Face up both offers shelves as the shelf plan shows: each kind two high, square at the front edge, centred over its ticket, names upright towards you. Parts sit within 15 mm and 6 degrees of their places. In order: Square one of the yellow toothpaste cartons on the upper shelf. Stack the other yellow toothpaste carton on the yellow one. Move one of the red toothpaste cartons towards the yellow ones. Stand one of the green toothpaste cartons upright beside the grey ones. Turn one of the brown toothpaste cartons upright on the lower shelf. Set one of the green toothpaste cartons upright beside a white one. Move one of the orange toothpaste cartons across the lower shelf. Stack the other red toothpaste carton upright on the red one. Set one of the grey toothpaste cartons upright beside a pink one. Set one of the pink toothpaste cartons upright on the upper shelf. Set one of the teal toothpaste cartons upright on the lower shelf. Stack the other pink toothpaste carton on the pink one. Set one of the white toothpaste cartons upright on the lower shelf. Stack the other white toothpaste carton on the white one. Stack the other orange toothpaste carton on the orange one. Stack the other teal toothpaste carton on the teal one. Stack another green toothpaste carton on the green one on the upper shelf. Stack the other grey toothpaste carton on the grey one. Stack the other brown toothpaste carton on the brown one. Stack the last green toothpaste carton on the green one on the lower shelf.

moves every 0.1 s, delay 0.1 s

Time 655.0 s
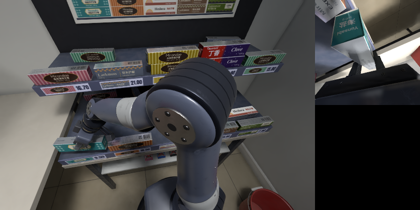C545 R421624317440579488506490401035e515530285 E490546

hold
hold
R498506499503496501500
R495513499505493503500
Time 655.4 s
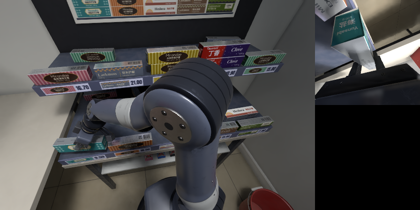C545 R421624317439578488507491401035e514530285 E490546

R495518499506493504500
R497518499505494503500
R499516499503496502500
R500513500
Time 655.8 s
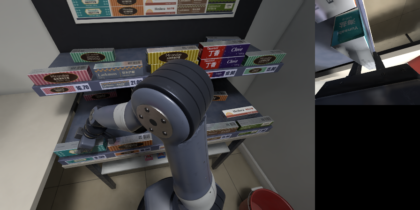C545 R419632316437577488517499401035e509532288 E490546

R501508500
R501503500500500500518
hold
hold
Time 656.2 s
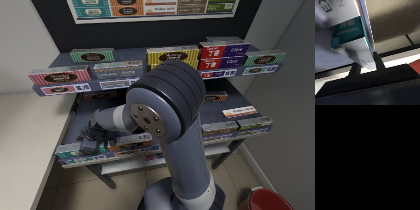C545 R418635316437576488518499402041e507533289 E490546

hold
hold
hold
R505490500
R509479501
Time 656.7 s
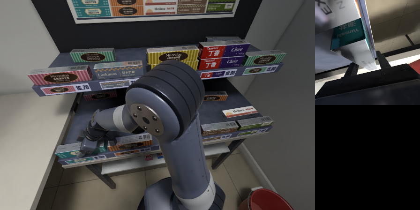C545 R418635316437576488518499402053e507533290 E490546

R510470501500500501500
R508465501
R508457501501500501500
R509450501501500501500
